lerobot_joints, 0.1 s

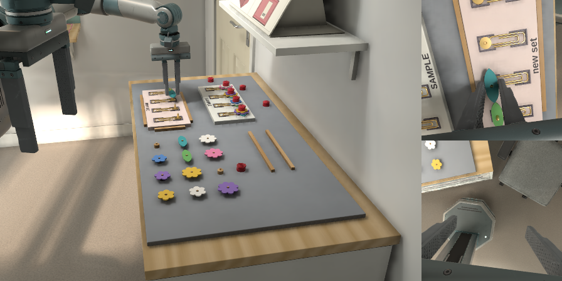R joints 119 46 -83 129 -56 98 -93, 396 -195 311, 0 0 -100, 0 -100 0, 128. L joints 69 96 -75 111 90 -84 -55, 398 611 61, 0 0 -100, -94 -33 0, 25. Torso joints 691. Base. Camera 753 -792 616, -14 88 -46, 99 15 -1
{"right_j1.pos": 119.0, "right_j2.pos": 45.9, "right_j3.pos": -82.8, "right_j4.pos": 129.2, "right_j5.pos": -56.3, "right_j6.pos": 98.0, "right_j7.pos": -93.0, "right_grip.pos": 100, "left_j1.pos": 69.0, "left_j2.pos": 95.5, "left_j3.pos": -74.9, "left_j4.pos": 110.9, "left_j5.pos": 89.8, "left_j6.pos": -83.7, "left_j7.pos": -54.9, "left_grip.pos": 20, "t1.pos": 691.3, "forward.pos": 0.0, "left.pos": 0.0, "turn_left.pos": 0.0}

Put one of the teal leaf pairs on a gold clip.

{"right_j1.pos": 119.0, "right_j2.pos": 45.9, "right_j3.pos": -82.8, "right_j4.pos": 129.2, "right_j5.pos": -56.3, "right_j6.pos": 98.0, "right_j7.pos": -93.0, "right_grip.pos": 100, "left_j1.pos": 68.5, "left_j2.pos": 95.6, "left_j3.pos": -75.3, "left_j4.pos": 111.0, "left_j5.pos": 89.5, "left_j6.pos": -82.9, "left_j7.pos": -54.9, "left_grip.pos": 16, "t1.pos": 691.3, "forward.pos": -0.1, "left.pos": -0.1, "turn_left.pos": 0.0}
